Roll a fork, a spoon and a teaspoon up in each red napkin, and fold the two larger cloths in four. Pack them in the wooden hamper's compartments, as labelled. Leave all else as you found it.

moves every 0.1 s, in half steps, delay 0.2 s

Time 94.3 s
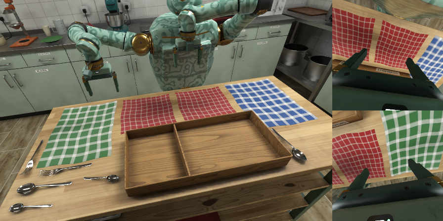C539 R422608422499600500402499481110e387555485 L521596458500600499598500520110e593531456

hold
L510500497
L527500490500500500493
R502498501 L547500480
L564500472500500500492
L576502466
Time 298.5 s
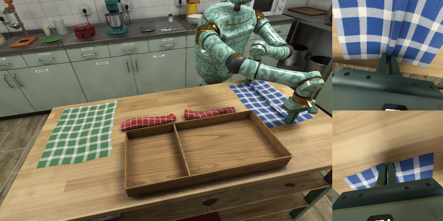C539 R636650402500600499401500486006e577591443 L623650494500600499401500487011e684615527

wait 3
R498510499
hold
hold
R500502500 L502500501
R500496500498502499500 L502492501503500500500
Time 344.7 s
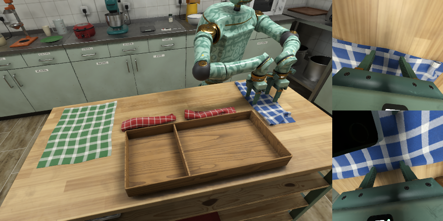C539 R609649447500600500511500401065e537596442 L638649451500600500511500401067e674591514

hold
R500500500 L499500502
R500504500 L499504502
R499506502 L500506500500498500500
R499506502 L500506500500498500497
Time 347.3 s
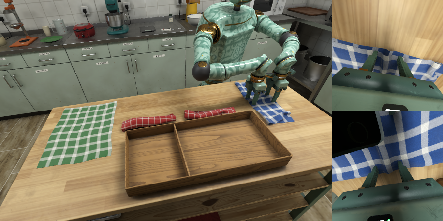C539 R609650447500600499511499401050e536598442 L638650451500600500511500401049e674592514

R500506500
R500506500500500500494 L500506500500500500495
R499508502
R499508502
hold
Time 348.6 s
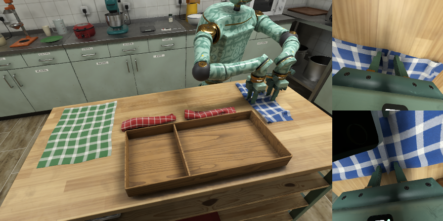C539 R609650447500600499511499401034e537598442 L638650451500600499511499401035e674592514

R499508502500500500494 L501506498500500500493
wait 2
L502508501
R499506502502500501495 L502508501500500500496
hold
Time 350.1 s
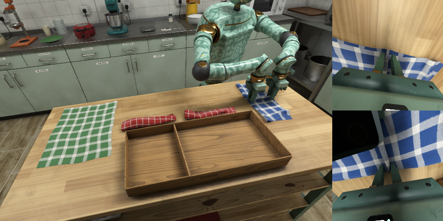C539 R609650447500600499511499401019e537598442 L638650451500600499511499401019e674592514

hold
hold
hold
R500502500500500500503
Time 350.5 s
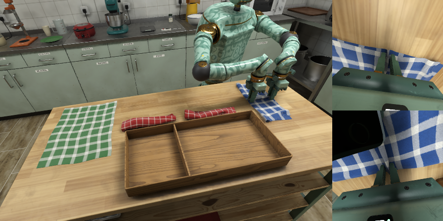C539 R609650447500600499511499401013e537597442 L638649451500600500511500401014e674592514

hold
hold
R500500500500500500497
R500500500500500500495
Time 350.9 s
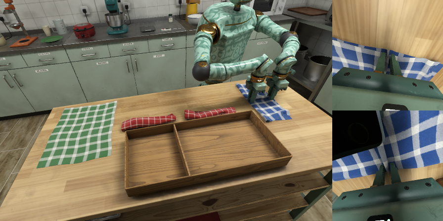C539 R609650447500600499511499401016e537597442 L638649451500600500511500401014e674592514

R500502500 L500502500
R500504500 L500504500
hold
R500506500500500500497 L500506500500500500494
hold
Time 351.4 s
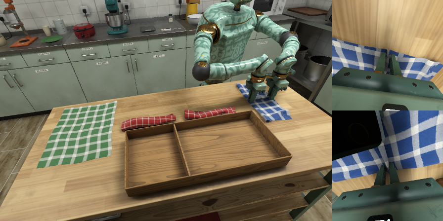C539 R609650447500600499511499401012e537597442 L638649451500600500511500401014e674592514

hold
hold
R499504502500500500495 L500504500500500500497
R499506502500500500495
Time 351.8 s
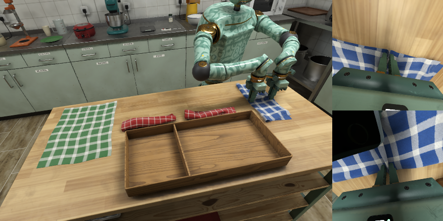C539 R609650447500600499511499401010e537598442 L638649451500600500511500401007e674592514

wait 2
R500504500 L501506498
L501506498500500500490
hold
R499506502 L500504500
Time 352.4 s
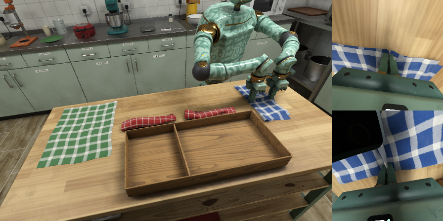C539 R609650447500600499511499401003e537598442 L638649451500600500511500401004e674592514

hold
hold
hold
L500506500
hold
hold
L500504500
hold
hold
hold
L500506500
hold
hold
L500504500
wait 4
L500506500
hold
hold
L500504500
hold
hold
hold
L500506500
hold
hold
L500504500
hold
hold
hold
L500506500
hold
hold
L500504500
hold
hold
hold
L500506500
hold
hold
L500504500
hold
hold
hold
L500506500
hold
hold
R499496502 L500496500
R499484502 L500484500
R498468499 L503470500
R499456502503500500500 L502458501
R499450502 L499450502501498498500
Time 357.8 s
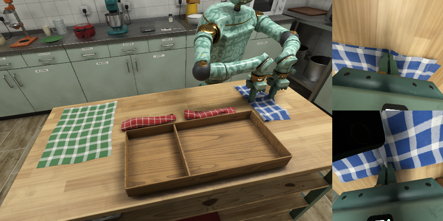C539 R609648447500600499511499401003e537597442 L638647451500600500511500401004e674591514

R500448500 L499446502
R502446501500498500500 L502444501
R503444502 L505444504500498500500
R506444502502498501500 L505444504
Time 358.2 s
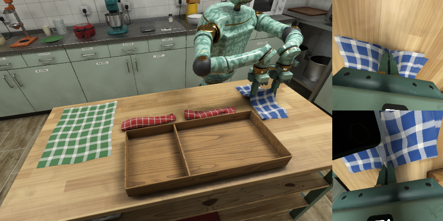C539 R609637447500600500511500401003e537590441 L638636451500600500512500401004e675585513

R507444500 L508446503500498500500
R507446500500498500500 L510446503
R509446501499496502500 L509446504500498500500
R510446503497494500500 L511446505498494499500
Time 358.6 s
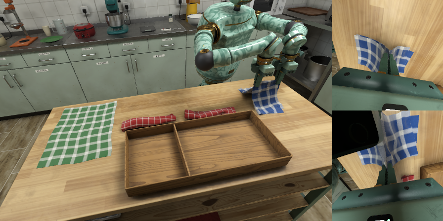C539 R610624447500600501513501401003e539582440 L639624451500600500513500401004e676577514

R513448502496492499500 L515448506497492498500
R517450500496492499500 L517450507497492498500
R522450501496492499500 L520450510498492499500
R522454501496492499500 L520454510497492500500
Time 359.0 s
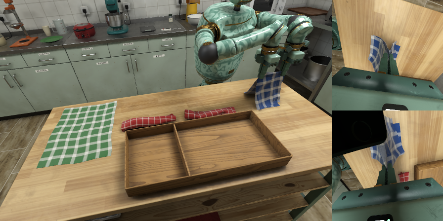C539 R613613448500600499518499402003e542574439 L642612452501600498517498402004e678570515

R520458502497494500500 L520460510496492499500
R516468502498494499500e522486501 L516468509497494498500
R512478501498496499500 L511478505498496499500
R506490499 L505490504
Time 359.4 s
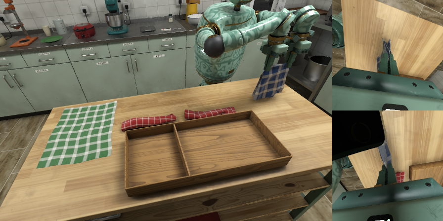C539 R618603448501600496523496403003e548567439 L646603454501600495523495403004e681563518

L502496501
hold
hold
R499498502
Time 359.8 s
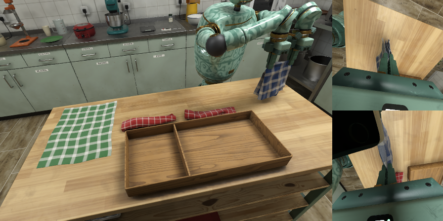C539 R619601447501600496524496403003e550566440 L647601454501600495524495403004e683561519

hold
hold
hold
hold
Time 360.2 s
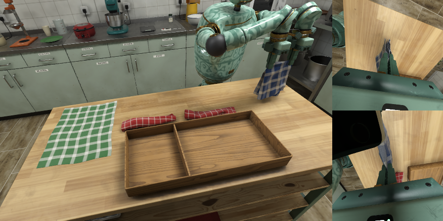C539 R619601447501600496524496403003e550566440 L647601454501600495524495403004e682561519

hold
hold
hold
hold
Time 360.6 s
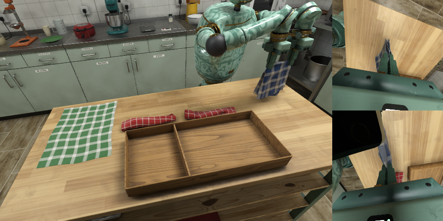C539 R619601447501600496524496403003e550566440 L647601454501600495524495403004e682561519

hold
hold
hold
hold
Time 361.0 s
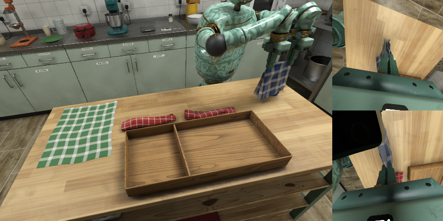C539 R619601447501600496524496403003e550566440 L647601454501600495524495403004e682561519

hold
hold
hold
hold
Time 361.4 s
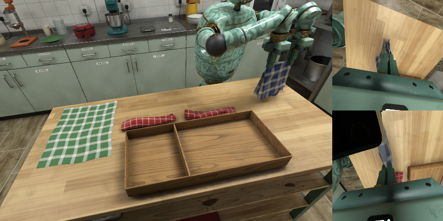C539 R619601447501600496524496403003e550566440 L647601454501600495524495403004e682561519

hold
hold
hold
hold
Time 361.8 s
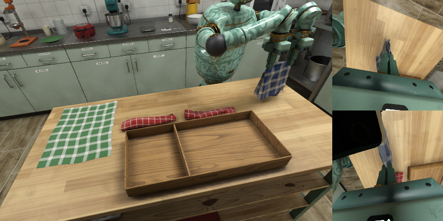C539 R619601447501600496524496403003e550566440 L647601454501600495524495403004e682561519

hold
hold
hold
hold
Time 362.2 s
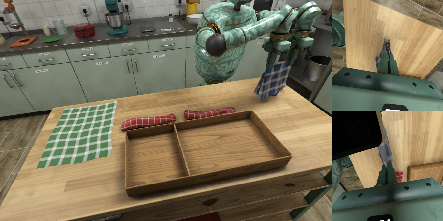C539 R619601447501600496524496403003e550566440 L647601454501600495524495403004e682561519

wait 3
R503490500500498500500 L503490502500496500500
R506478499498494499500 L505478504500494500500
R511466498497492500500 L511466505498494499500
R517458497497490500500 L515460506498492499500
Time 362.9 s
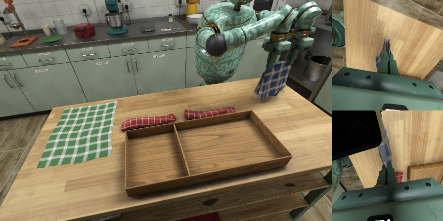C539 R619600447501600496525496403003e550566440 L648600454501600495525495403004e682561519

R524454498498490499500 L520456507500488500500
R527454497498488499500 L523456506500488500500
R530458499497488500500e529464511 L526458509498488499500
R533464499497488500500e529468511 L527464510498488499500
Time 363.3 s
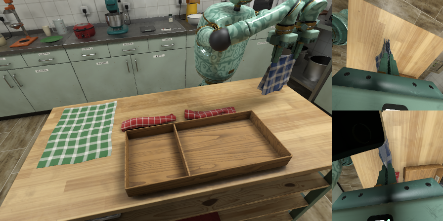C539 R623592446502600495531494405003e554560441 L651592455502600494531494405004e683555521

R536470501497488498500 L529470511498488499500
R537476500495486496500 L532474511497486498500
R542478500494486495500 L535478513495486496500
R546480501494486495500 L539480514494484495500
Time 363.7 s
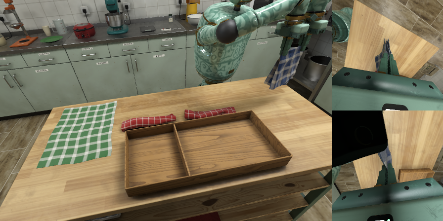C539 R630584446503600493540493409003e561554443 L657584457503600493540493408004e685550524

R549482503492486497500e541486515 L543482516494484495500
R552486503492486497500e543486516 L544484517494486498500
R552488503494486495500 L546486516494486498500
R546492504495488496500 L543490516495488496500
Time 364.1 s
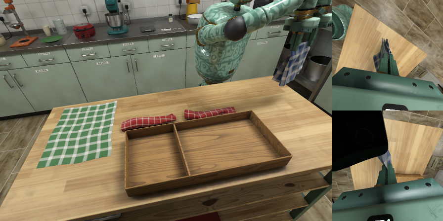C539 R640580446506599489549488414003e570552446 L665580460507599489550487414004e691547529

R535496503497490498500 L532496513498490496500
R526496502497494498500 L523498509498494499500
R513498502 L512498504498496499500
R503498502498498499500
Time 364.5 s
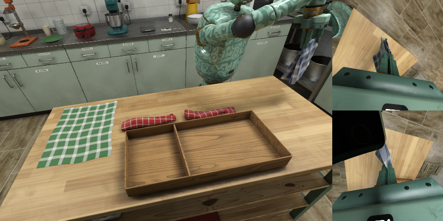C539 R651578447509599486557484419003e579551449 L675578463510599487557483419004e696545534

hold
hold
R499500502
hold
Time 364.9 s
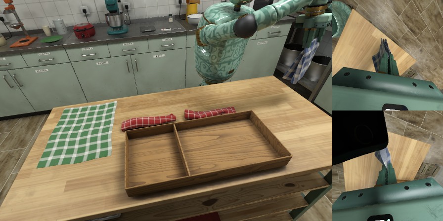C539 R652578447510598486558483421003e580552449 L676578464510598486558483420004e697545535

hold
B500498499
B499493497
B499487495
B498481493
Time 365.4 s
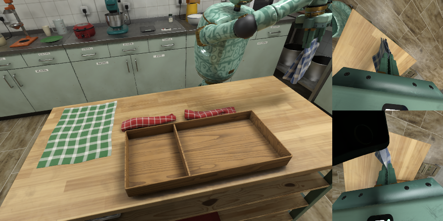C539 R652578447510598486558483420003e580552449 L676578463510598486558483420004e697545535

B497475490
B497470488
B497466486
B496462485
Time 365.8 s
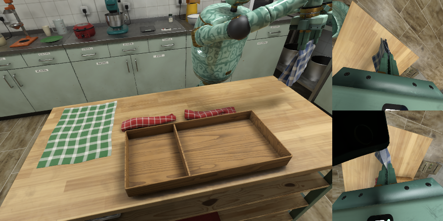C539 R643578441509598485556483419003e570552445 L667578458510599486556483419004e689546528

B495457483
B495453481
B494450479
B494446478
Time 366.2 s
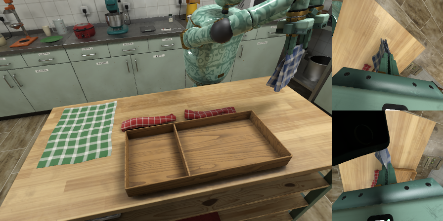C539 R622578431509598485552483417003e550552438 L647578446509599485552483417004e672545515

B494443478
B494441477
B493440476
B493439475
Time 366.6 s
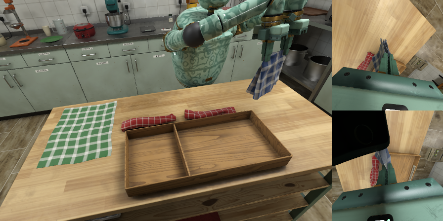C539 R591578417508598484547483413003e520552429 L617578431508599485547483413004e648545498

B493438475
B493438475
B492438475
B492438475
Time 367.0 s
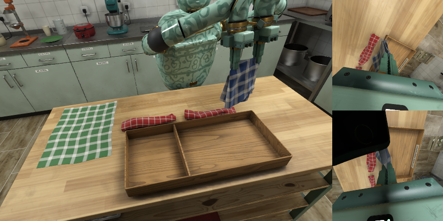C539 R556578404507598484540483410003e486552421 L582578416507599484540483410004e618545481

B493440476
B494442477
B494444478
B494447479
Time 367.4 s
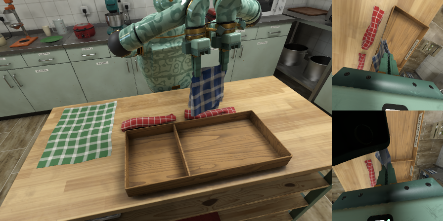C539 R518578394506598483533482407003e450552417 L546578403506598484533483407004e587545466

B494450480
B495454481
B496458483
B496463485
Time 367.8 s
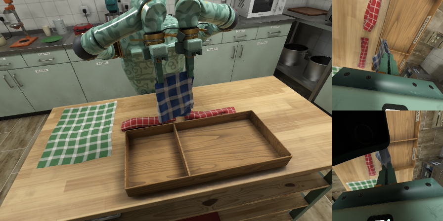C539 R486578387504598483527483405003e419552415 L514578395505598483527483405004e559545455

B496467487
B497472488
B498477490
B499483493
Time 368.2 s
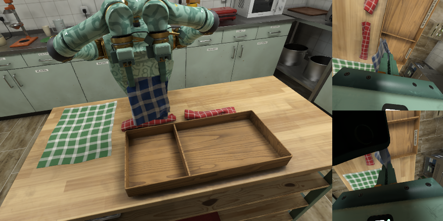C539 R462578384504598483522483404003e397552414 L491578390504599483523483404004e538545448

B499488496
B499494498
hold
hold
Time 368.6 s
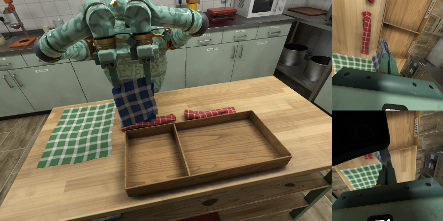C539 R451578383503598483520483404003e386552415 L479578388504599483520483404004e528545445

hold
L499500502500502500500
hold
hold
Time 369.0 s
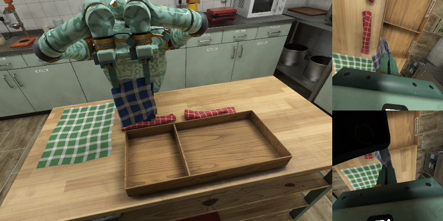C539 R451578383503598483520483404003e386552415 L479578388504598483520483404004e528545445

L502498501
hold
hold
hold
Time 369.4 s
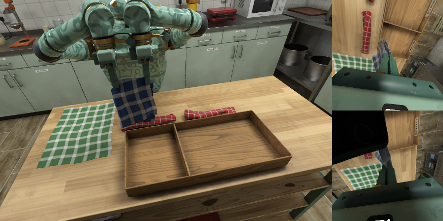C539 R451578383503598483520483404003e386552415 L479578388504599483520483403004e528546445

R506498492497500500500 L506498492497500500500
R511498478494500498500 L511498478494500498500
R517500466491502499500 L517500466491502499500
R523500458490502497500 L522500456487502498500
